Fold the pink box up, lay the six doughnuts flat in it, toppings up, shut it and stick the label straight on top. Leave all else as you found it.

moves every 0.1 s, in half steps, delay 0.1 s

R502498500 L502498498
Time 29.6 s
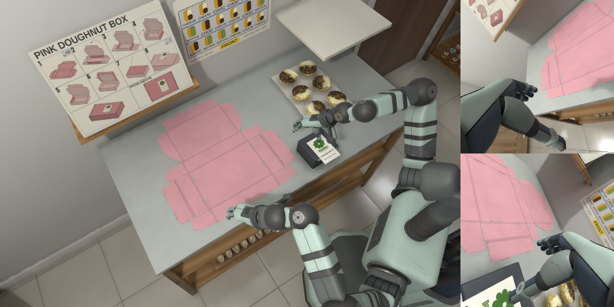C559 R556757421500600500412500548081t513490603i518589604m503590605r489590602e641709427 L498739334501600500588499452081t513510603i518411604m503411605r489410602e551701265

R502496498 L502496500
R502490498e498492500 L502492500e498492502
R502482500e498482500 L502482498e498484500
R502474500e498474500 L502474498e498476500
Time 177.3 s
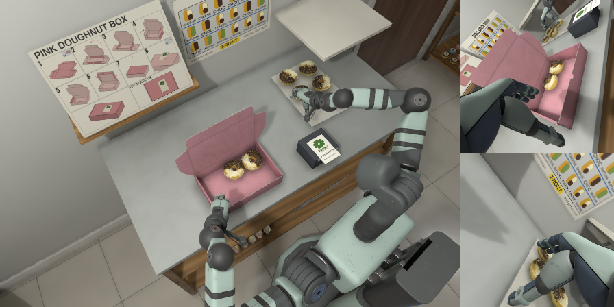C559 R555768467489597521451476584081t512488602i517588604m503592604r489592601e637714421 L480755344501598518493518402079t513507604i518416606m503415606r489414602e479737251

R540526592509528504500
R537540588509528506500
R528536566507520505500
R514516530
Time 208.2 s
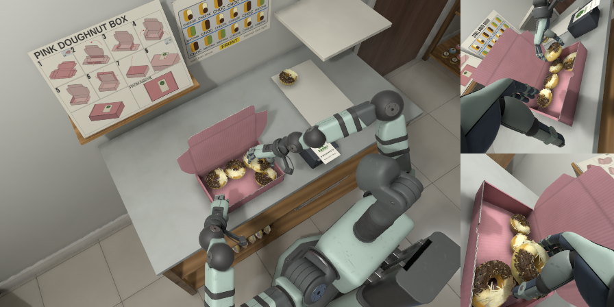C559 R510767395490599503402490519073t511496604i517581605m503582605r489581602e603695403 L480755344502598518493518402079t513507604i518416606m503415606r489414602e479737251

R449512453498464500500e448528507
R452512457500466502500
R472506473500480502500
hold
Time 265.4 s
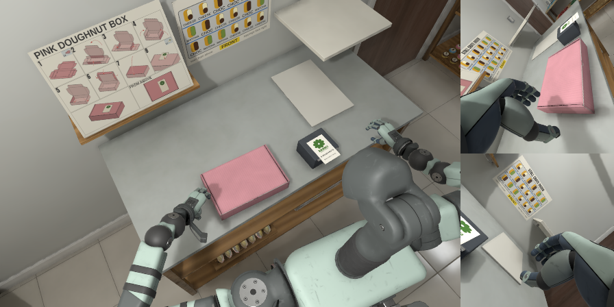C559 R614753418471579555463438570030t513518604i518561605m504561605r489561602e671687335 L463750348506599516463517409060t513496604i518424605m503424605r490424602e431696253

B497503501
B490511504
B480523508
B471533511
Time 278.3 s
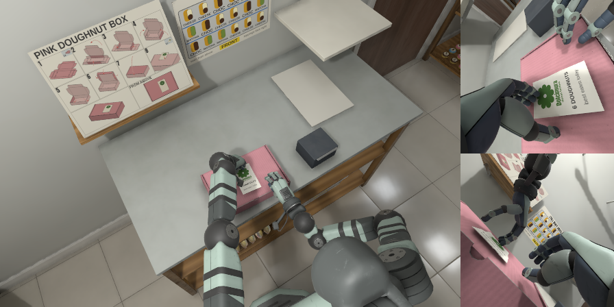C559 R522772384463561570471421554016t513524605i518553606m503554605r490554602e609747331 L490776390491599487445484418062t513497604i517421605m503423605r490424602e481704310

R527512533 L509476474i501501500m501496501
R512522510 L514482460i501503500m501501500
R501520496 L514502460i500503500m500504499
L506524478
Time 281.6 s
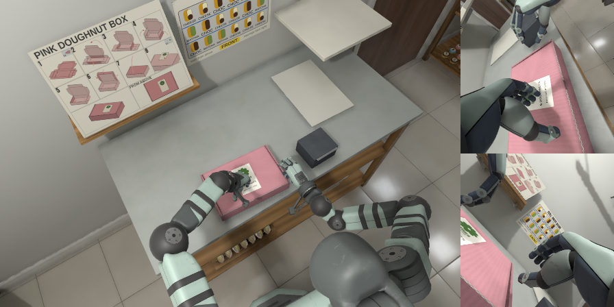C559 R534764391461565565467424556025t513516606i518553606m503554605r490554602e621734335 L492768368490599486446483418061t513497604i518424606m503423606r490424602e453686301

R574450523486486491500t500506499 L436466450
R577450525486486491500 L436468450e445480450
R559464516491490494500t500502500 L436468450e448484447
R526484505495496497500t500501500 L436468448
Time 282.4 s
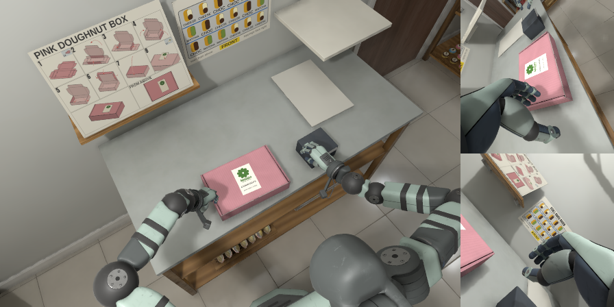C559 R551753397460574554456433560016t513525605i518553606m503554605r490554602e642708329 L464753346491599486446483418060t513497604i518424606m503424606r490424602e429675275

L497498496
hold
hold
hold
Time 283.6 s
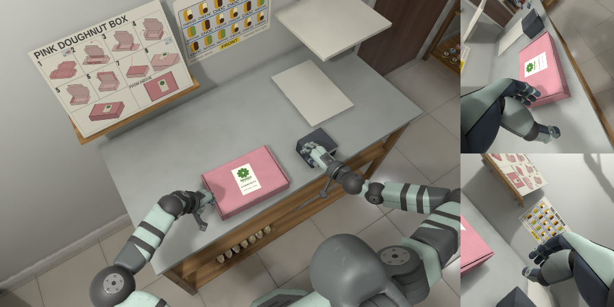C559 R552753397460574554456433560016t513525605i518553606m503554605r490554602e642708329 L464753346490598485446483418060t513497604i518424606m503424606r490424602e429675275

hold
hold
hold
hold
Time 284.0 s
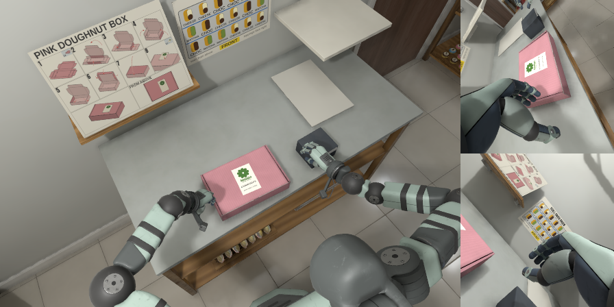C559 R552753397460574554456433560016t513525605i518553606m503554605r490554602e642708329 L464753346490598485446483418060t513497604i518424606m503424606r490424602e429675275

done
